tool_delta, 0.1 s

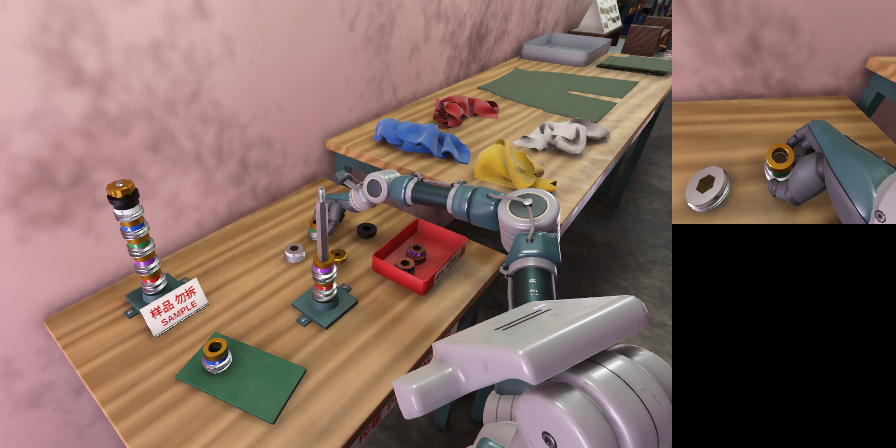R -51 602 858, -51 83 -22, -40 -1 92, 26, tips 15 18 124, 15 74 125, 6 44 72, -10 40 64, -21 39 58. Camera 619, -1 56 83, 100 1 0

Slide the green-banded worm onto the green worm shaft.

R508499488500500500485t502525494i503475493m500500497r500500497l501500499
